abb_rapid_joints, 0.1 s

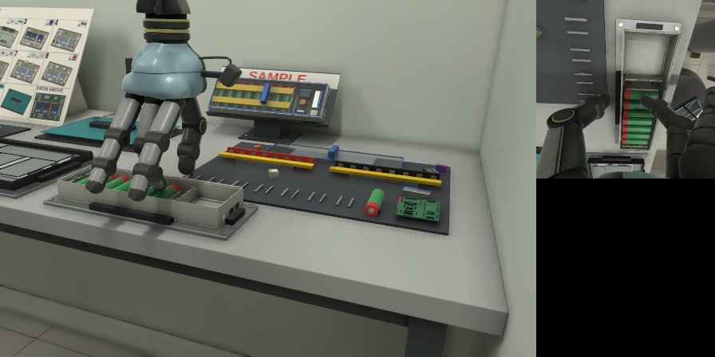R joints -50 38 -47 122 44 40 106, 587 111 53, -1 -1 -100, -69 -73 1, 48, tips 0 -36 176, 30 125 157, 0 35 179, -30 125 157. Torso joints 449. Base. Camera 467 -522 269, 37 86 -34, 92 -39 2
MoveAbsJ [-50.5,37.8,-47.5,121.8,44.0,40.2,106.5], vmax, fine, tool0;
g_MoveTo 48.4;
Set_thumb [0.0,-36.3,175.8];
Set_index [30.3,124.5,156.8];
Set_middle [0.0,35.3,179.0];
Set_ring [-30.3,125.1,156.7];
Set_torso [448.5];
Set_base [0.0,0.0,0.0];

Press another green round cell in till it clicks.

MoveAbsJ [-49.7,38.7,-49.0,118.5,42.4,40.3,107.1], vmax, fine, tool0;
g_MoveTo 51.9;
Set_thumb [0.0,-37.4,175.8];
Set_index [30.3,125.1,156.3];
Set_middle [0.0,37.3,179.0];
Set_ring [-30.3,124.5,157.7];
Set_base [-0.1,0.1,0.0];
